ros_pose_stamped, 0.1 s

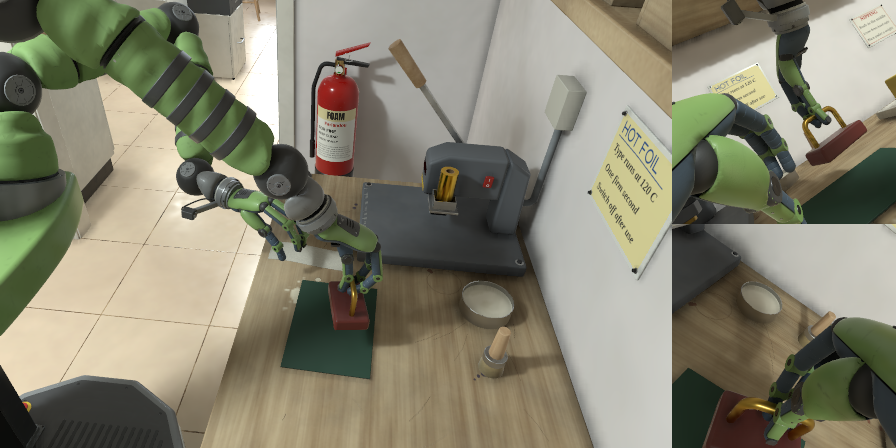R 696 67 124, 0 0 -100, 100 3 0, 0, tips 14 33 147, 24 47 144, 5 48 144. L 574 189 83, 67 -30 -68, -62 28 -73, 49, tips 15 -9 146, 23 -74 144, 6 -73 144. Camera 699 -540 722, -4 79 -61, 100 9 5
right_pose: {position: {x: 0.6964, y: 0.0666, z: 0.1242}, orientation: {x: 0.695, y: 0.719, z: 0.001, w: 0.001}}
right_gripper: {position: 0.0000}
right_thumb: {thumb_x: 0.0141, thumb_y: 0.0332, thumb_z: 0.1467}
right_index: {index_x: 0.0238, index_y: 0.0469, index_z: 0.1443}
right_middle: {middle_x: 0.0054, middle_y: 0.0477, middle_z: 0.1442}
left_pose: {position: {x: 0.5738, y: 0.1892, z: 0.0831}, orientation: {x: -0.496, y: 0.771, z: -0.335, w: 0.217}}
left_gripper: {position: 0.0495}
left_thumb: {thumb_x: 0.0147, thumb_y: -0.0090, thumb_z: 0.1460}
left_index: {index_x: 0.0227, index_y: -0.0737, index_z: 0.1436}
left_middle: {middle_x: 0.0064, middle_y: -0.0733, middle_z: 0.1439}

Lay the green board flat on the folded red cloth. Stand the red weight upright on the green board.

right_pose: {position: {x: 0.6669, y: 0.0725, z: 0.0920}, orientation: {x: 0.695, y: 0.719, z: 0.000, w: -0.001}}
right_thumb: {thumb_x: 0.0169, thumb_y: 0.0498, thumb_z: 0.1450}
right_index: {index_x: 0.0196, index_y: 0.0326, index_z: 0.1369}
right_middle: {middle_x: 0.0058, middle_y: 0.0408, middle_z: 0.1399}
left_pose: {position: {x: 0.5736, y: 0.2009, z: 0.0883}, orientation: {x: -0.490, y: 0.775, z: -0.336, w: 0.215}}
left_gripper: {position: 0.0497}
left_thumb: {thumb_x: 0.0147, thumb_y: -0.0084, thumb_z: 0.1459}
left_index: {index_x: 0.0227, index_y: -0.0738, index_z: 0.1436}
left_middle: {middle_x: 0.0064, middle_y: -0.0734, middle_z: 0.1439}
